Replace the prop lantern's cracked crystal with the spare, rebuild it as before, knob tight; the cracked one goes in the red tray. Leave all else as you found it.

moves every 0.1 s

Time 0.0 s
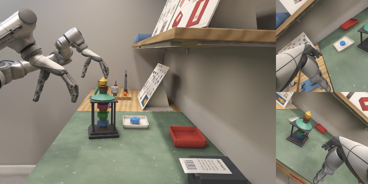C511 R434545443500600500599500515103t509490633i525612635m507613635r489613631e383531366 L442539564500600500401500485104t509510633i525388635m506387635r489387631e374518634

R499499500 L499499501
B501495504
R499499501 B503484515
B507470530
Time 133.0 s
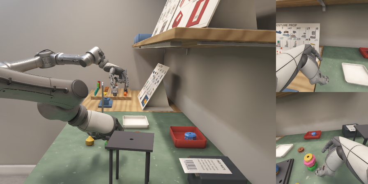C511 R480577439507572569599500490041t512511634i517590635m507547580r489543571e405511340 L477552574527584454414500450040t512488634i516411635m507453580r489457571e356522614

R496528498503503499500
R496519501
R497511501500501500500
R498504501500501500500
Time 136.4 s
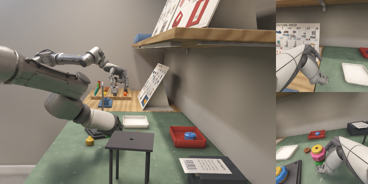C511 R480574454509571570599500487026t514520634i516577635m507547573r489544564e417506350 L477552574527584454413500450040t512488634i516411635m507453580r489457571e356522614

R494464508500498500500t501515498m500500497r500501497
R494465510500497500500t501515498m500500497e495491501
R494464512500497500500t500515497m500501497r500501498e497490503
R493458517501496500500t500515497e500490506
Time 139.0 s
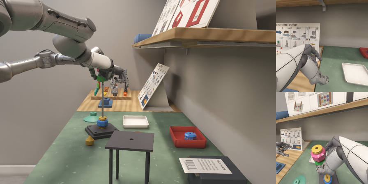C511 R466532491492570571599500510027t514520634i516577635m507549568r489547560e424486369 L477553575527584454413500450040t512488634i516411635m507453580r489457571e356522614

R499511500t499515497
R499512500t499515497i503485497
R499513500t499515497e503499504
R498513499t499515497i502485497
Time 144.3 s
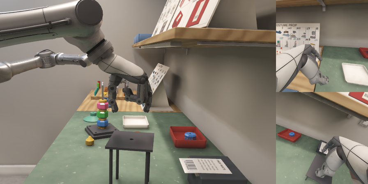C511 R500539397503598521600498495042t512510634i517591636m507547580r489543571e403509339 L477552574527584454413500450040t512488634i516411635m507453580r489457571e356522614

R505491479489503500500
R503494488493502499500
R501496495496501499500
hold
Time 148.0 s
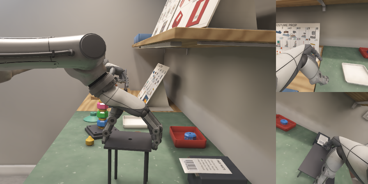C511 R502559392504599512600496493103t508483630i525611635m506606635r489606631e402511338 L477553574527584454413500450040t512488634i516411635m507453580r489457571e356522614

Rt501520505i500493502m500497500r500497501
Rt500519505
Rt500515503i499492502m500493500r500494501
Rt499515503r500494501
Rt500516503r500495501
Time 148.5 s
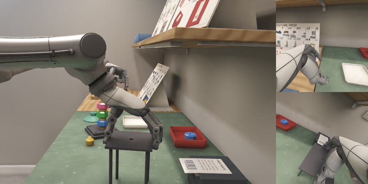C511 R502559392504599512600497493103t508486631i525611635m506608635r489609631e402511338 L477552574527584454413500450040t512488634i516411635m507453580r489457571e356522614

Rt499515503
R499497500t499515503i500492502
R499491500t499514503
R498483502t499514503
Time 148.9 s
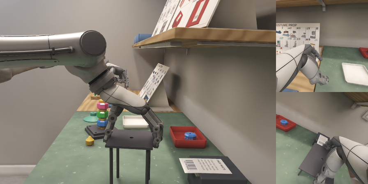C511 R502557392504599512600497492103t508486631i525611635m506608635r489609631e402511338 L477553574527584454413500450040t512488634i516411635m507453580r489457571e356522614

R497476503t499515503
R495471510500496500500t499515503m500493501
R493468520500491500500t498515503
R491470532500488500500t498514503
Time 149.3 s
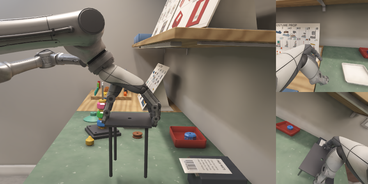C511 R500546396504599512600497499103t508486631i525611635m506608635r489609631e403509339 L477552574527584454413500450040t512488634i516411635m507453580r489457571e356522614

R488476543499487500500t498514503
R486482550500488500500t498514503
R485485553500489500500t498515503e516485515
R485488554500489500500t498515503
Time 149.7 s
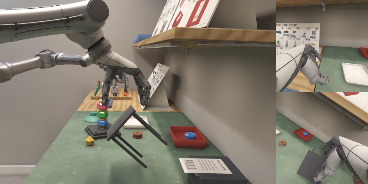C511 R493538419501599512598496519089t510497634i525604637m506602636r489604632e409505344 L477553574527584454413500450040t512488634i516411635m507453580r489457571e356522614

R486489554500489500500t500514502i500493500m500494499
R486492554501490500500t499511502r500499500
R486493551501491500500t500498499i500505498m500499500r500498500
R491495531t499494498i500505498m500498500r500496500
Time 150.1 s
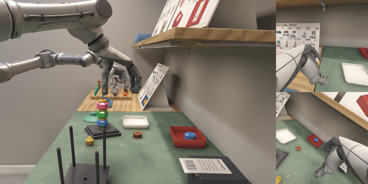C511 R487535441499599512595497532080t511504635i525602636m506599635r489603632e416499353 L477553574527584454413500450040t512488634i516411635m507453580r489457571e356522614

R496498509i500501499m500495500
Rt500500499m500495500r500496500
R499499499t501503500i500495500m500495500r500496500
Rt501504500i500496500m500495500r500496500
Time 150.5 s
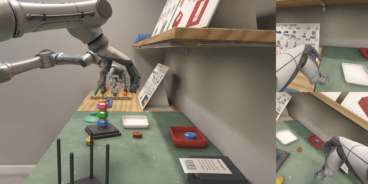C511 R487535441499599512595497532077t511503634i525599636m506593635r489597632e417498354 L477552574527584454413501450040t512488634i516411635m507453580r489457571e356522614

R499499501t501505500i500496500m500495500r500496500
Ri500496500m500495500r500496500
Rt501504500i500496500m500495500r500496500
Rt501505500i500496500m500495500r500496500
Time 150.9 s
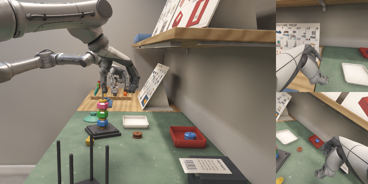C511 R487535442499599512595497532066t512507634i525594636m506586635r489593632e417498354 L477552574527584454413500450040t512488634i516411635m507453580r489457571e356522614

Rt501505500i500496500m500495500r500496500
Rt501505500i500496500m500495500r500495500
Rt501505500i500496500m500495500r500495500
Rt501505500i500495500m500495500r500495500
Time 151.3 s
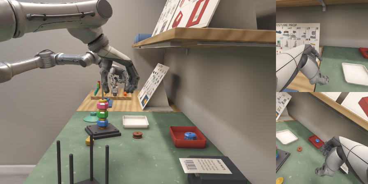C511 R487535442499599512595497532055t513514634i525589636m506580635r489587632e417498354 L477553574527584454413500450040t512488634i516411635m507453580r489457571e356522614

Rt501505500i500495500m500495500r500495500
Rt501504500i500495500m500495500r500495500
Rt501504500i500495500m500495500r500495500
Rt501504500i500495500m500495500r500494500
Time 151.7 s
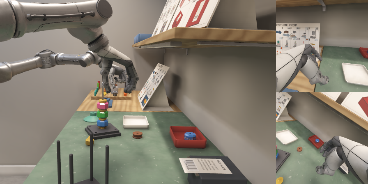C511 R487535441499599512595497532043t513519634i525583636m506574635r489581632e417498354 L477552574527584454413500450040t512488634i516411635m507453580r489457571e356522614

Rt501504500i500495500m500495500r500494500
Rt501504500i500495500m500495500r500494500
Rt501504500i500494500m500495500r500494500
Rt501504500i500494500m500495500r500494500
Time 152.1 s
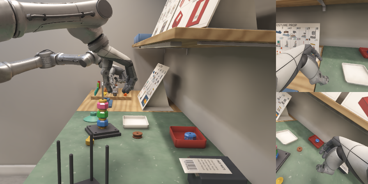C511 R487535441499599512595497532032t514524634i525576636m506567635r489573632e417498354 L477552574527584454413500450040t512488634i516411635m507453580r489457571e356522614

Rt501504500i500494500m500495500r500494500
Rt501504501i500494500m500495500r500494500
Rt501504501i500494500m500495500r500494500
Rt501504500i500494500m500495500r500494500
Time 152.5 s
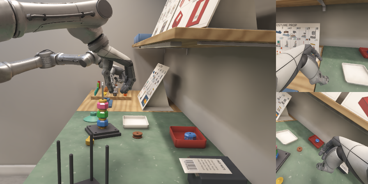C511 R487535441499599512595497532020t515528635i525569636m506561635r489565632e417498354 L477552574527584454413500450040t512488634i516411635m507453580r489457571e356522614

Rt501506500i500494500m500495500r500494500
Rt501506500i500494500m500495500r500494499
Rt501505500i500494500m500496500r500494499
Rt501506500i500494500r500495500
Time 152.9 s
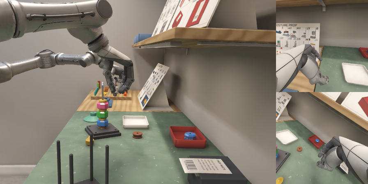C511 R487535441499599512595497532007t516535634i525561636m506556636r489558631e417498354 L477552574527584454413500450040t512488634i516411635m507453580r489457571e356522614

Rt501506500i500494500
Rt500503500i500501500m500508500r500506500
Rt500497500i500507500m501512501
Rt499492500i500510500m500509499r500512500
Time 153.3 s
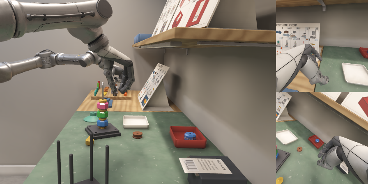C511 R487535441499599512595497532010t516537634i525563636m506564636r489562631e417498354 L477552574527584454413500450040t512488634i516411635m507453580r489457571e356522614

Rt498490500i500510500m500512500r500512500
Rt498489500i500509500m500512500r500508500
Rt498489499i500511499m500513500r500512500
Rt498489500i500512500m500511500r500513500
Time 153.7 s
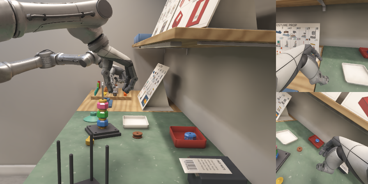C511 R487535442499599512595497532036t514524634i525575635m506578635r489576631e417498354 L477552574527584454413500450040t512488634i516411635m507453580r489457571e356522614

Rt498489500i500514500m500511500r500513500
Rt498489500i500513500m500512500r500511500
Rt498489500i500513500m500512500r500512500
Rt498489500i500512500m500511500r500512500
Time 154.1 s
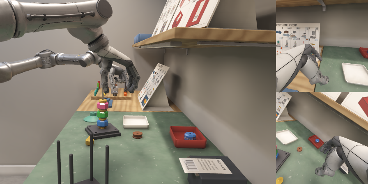C511 R487535441499599512595497532066t512510634i525592636m506592635r489592631e417498354 L477552574527584454413500450040t512488634i516411635m507453580r489457571e356522614

R498499499t500501500i500498500m500498500r500499500
R497499492500505500500t500501500i500498500m500498500r500498500
R497500482501511500500t500499500i500500499m500501500r500501500
R495501474501515500500t499493500i500508500m500508500r500508500
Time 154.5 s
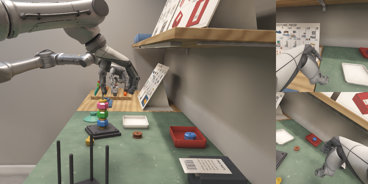C511 R487535436501599513597496522069t512508634i525593635m506594636r489594632e415499352 L477553574527584454413500450040t512488634i516411635m507453580r489457571e356522614

R495501470501517501500t498490499i500510500m500510500r500511500
R495501469501518501500t498489499i500511500m500511500r500511500
R495501469501519501500t498489500i500511500m500511500r500511500
R495501470501519501500t498489499i500507500m500511499r500510500
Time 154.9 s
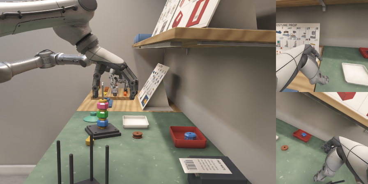C511 R486536423503599515600497495097t509494634i525608636m506608636r489608632e410502346 L477552574527584454413500450040t512488634i516411635m507453580r489457571e356522614

R495501469501519501500t499490497i500510497m500511497r500511498
R494501469501519501500t499490495i500510495m500511496r500511496
R493502469501519500500t499488494i500513493m500511494r500510494
R491503468502518499500t499489495i500511493m500510494r500508494
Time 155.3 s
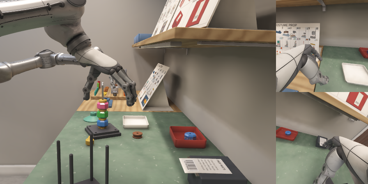C511 R484537411507598517595498470103t508484629i525618631m506620631r489620628e405506342 L477552574527584454413500450040t512488634i516411635m507453580r489457571e356522614

R489504468503518499500r500507495
R486506468505518498500
R483508469506517496500
R480509470507516494500e473524484
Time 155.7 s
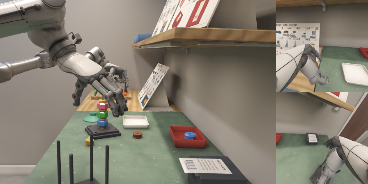C511 R479540396517596522583498444103t507477627i525626626m506626627r489627623e395513335 L477553574527584454413500450040t512488634i516411635m507453580r489457571e356522614

R477510471508515493500e469528484
R476512472509513493500e465531485
R475513473509513492500e461534486
R475515474510512491500e459537490
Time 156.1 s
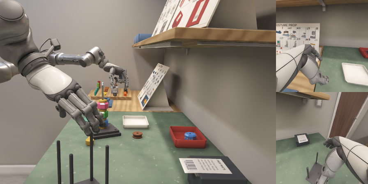C511 R470545384534589530569498428103t507477627i525626626m506626627r489627623e380527328 L477552574527584454413500450040t512488634i516411635m507453580r489457571e356522614

R476517476510511490500e457539493
R480520481509508490500e458539497
R484523486509505490500e457532501
R489521490507503491500e458508503
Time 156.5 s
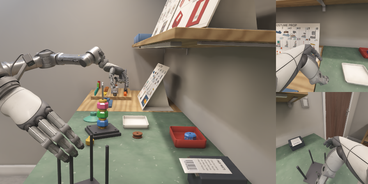C511 R464554376550578538561500421103t507477627i525626626m506626627r489627623e360543326 L477552574527584454413500450040t512488634i516411635m507453580r489457571e356522613

R492516494505502493500e463484503
R494512495504501495500e467457505
R495512496504501495500e471439509
R496511496503501494500e479429514
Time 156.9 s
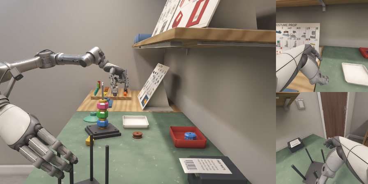C511 R462560374557571542559500420103t507477627i525626626m506626627r489627623e345528328 L477553574527584454413500450040t512488634i516411635m507453580r489457571e356522613

R495511497503500494500e490424521
R495513499504500495500e501434521
R495513499504500495500e509450519
R495512499504499496500e508473511
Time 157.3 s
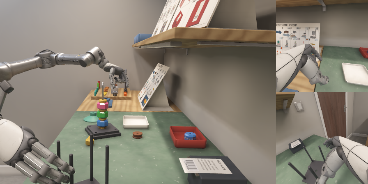C511 R461566373562564546560499420103t507477627i525626626m506626627r489627623e343501336 L477553575527584454414500450040t512488634i516411635m507453580r489457571e356522613

R495511498504499496500e503496502
R496508498e501507497
R498503499501501499500e501507496
Re503503498
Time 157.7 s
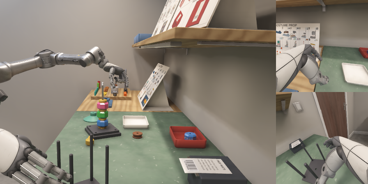C511 R460568372563560548560501420103t507477627i525626626m506626627r489627623e342501336 L477552574527584454413501450040t512488634i516411635m507453580r489457571e356522613

hold
hold
hold
R502505502t500501500i500500501m500498501r500498501
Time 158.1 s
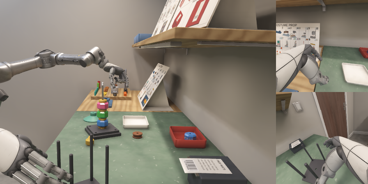C511 R460569373564560548560501420103t507477627i525626626m506626627r489627623e343501336 L477552574527584454413500450040t512488634i516411635m507453580r489457571e356522613

R505511505500500499500t501505501i500496503m500495503r500495504
R507514506i500492505
R507515507t501504502i500494504m500495503r500495503
R507515507499500500500t500505503i500495503m500495503r500494503
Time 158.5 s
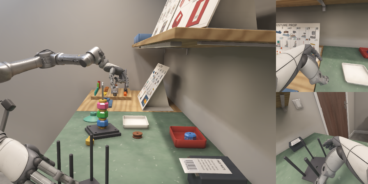C511 R464575375564560548560500420103t508482628i525619631m506620631r489621627e349506332 L477553574527584454413500450040t512488634i516411635m507453580r489457571e356522613

R507514506i500497502m500496503
R505510504t500502501m500497502
R502506503t500501500m500499500
R500503502t500507502i500495502m500498500
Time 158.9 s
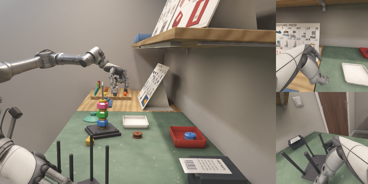C511 R466580377564560548560500420103t508485630i525617633m506617633r489617629e355509331 L477553574527584454413500450040t512488634i516411635m507453580r489457571e356522613

Rt500501501i500499500m500500501
Rt499504501i500497501m500498501
Rt500497499i500502499m500501500
Rt500500501i500498501m500497501r500497502
Rt500503502i500495502m500494502r500493502
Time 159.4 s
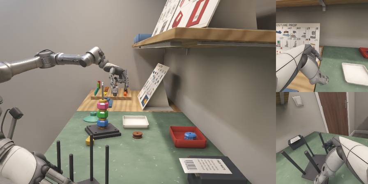C511 R466580377564560548560500420103t508487631i525615633m506616633r489617630e356509330 L477552574527584454413500450040t512488634i516411635m507453580r489457571e356522613

Rt501508503i500491502m500491502r500490502
Rt502511502i500491501m500490501r500489501
Rt501509501i500494500m500495500r500495500
Rt500500499m500495500r500495500
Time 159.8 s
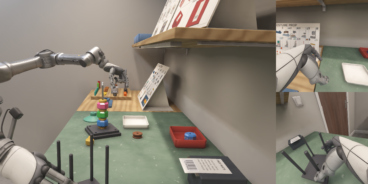C511 R466580377564560548560500420092t510496634i525605635m506605635r489605631e356509330 L477552574527584454413500450040t512488634i516411635m507453580r489457571e356522613

Rt500503501i500497501m500499500r500495500
Rt500511501i500493501m500498500
Rt500521502i500489501m500496500
Rt500522501i500489501r500497500
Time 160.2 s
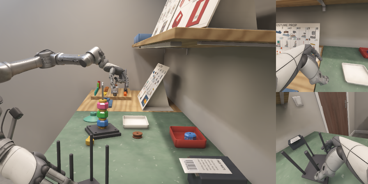C511 R466580377564560548560500420086t510499634i525602635m506602635r489602631e356509330 L477552574527584454413500450040t512488634i516411635m507453580r489457571e356522613

Rt500522501i499487501m500494500r500496500
Rt500521501
Rt500518501i499489501m500496500
Rt500516501i500491501m500498500
Rt500514501i500493501m500499500
Rt499512501i500494501
Rt499511501i500495501m500499500
Rt500517501i500492501m500498500
Rt500522501i499488501m500497500r500495501
Rt500522501
Rt500522501m500496500
Rt500522501r500496500
Rt499522501
Rt499522501m500497500
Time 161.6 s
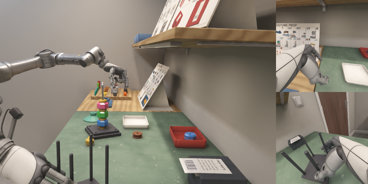C511 R466580377564560548560500420085t510499634i525600635m507600635r489602631e356509330 L477552574527584454413500450040t512488634i516411635m507453580r489457571e356522613

R500497500499500501500t499522501
R502493502497500504500t499522501r500495500
R503490503495500507500t499522501
R504489504494499508500t499522501
